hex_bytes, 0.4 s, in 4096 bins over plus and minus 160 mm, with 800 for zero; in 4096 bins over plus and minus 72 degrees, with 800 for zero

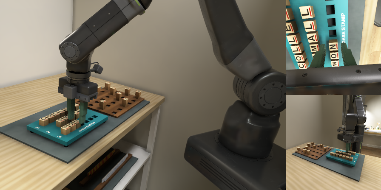R -164 338 655, 0 100 0, 91 0 -42, 33. Base. Camera 403, 5 34 94, 99 -13 0

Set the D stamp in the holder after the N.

9897C4703800800800B38800800800
